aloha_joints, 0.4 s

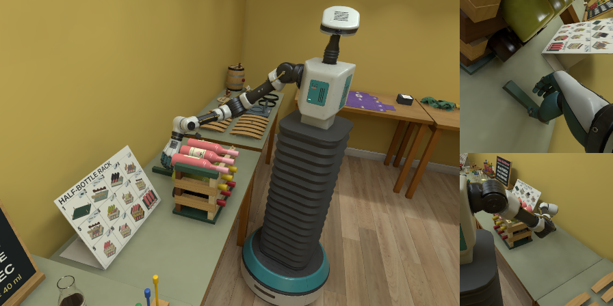R joints 12 45 68 58 -57 -47, 438 -564 67, -3 -20 -98, 92 38 -11, 34, tips 14 22 124, 21 71 125, 4 71 125, -13 72 122, -28 73 109. Torso joints 441. Base. Camera 1416 382 902, -75 -46 -48, -56 83 7
[0.203, 0.792, 1.192, 1.019, -0.992, -0.814, 0.35, 0.014, 0.022, 0.124, 0.021, 0.071, 0.125, 0.004, 0.071, 0.125, -0.013, 0.072, 0.122, -0.028, 0.073, 0.109, 0.441, 0.000, 0.000, 0.000]

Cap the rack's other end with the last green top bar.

[0.273, 0.721, 1.026, 1.011, -0.937, -0.942, 0.35, 0.015, 0.022, 0.125, 0.021, 0.071, 0.125, 0.004, 0.070, 0.125, -0.012, 0.071, 0.122, -0.028, 0.072, 0.109, 0.441, 0.000, 0.000, 0.000]
